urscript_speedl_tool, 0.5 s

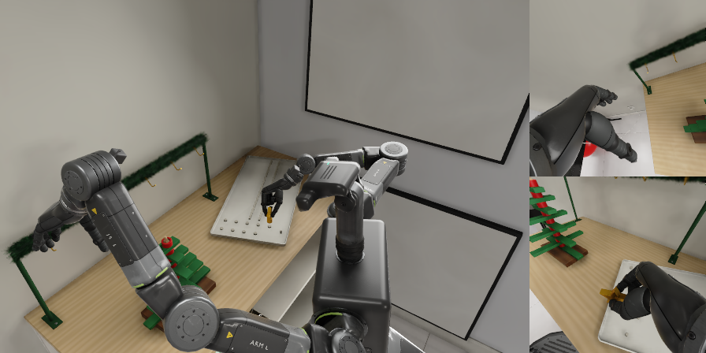R 3 899 1032, -15 82 -55, -96 1 26, 1, tips 15 35 124, 16 57 126, 6 45 64, -10 42 57, -22 41 52. L -395 552 549, 0 100 0, 98 0 -21, 96, tips 15 12 123, 21 -106 124, 4 -106 125, -13 -107 122, -28 -104 102. Base. Camera 1031, -1 58 82, 100 2 0

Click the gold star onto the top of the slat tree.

speedl(in_tool([0.200, 0.110, -0.020, -0.08, 0.00, 0.13]), a=5) # right
rq_move(255) # right
set_thumb([0.000, 0.000, 0.000]) # right
set_index([0.000, 0.000, 0.000]) # right
set_middle([0.000, 0.000, 0.000]) # right
set_ring([0.000, 0.000, 0.000]) # right
set_little([-0.001, 0.002, -0.002]) # right
speedl(in_tool([0.000, -0.001, 0.000, 0.00, 0.00, 0.00]), a=5) # left
rq_move(0) # left
set_thumb([0.000, 0.000, 0.000]) # left
set_index([0.000, 0.000, 0.000]) # left
set_middle([0.000, 0.000, 0.000]) # left
set_ring([0.000, 0.000, 0.000]) # left
set_little([0.000, 0.000, 0.000]) # left
set_base([0.000, 0.000, 0.000])
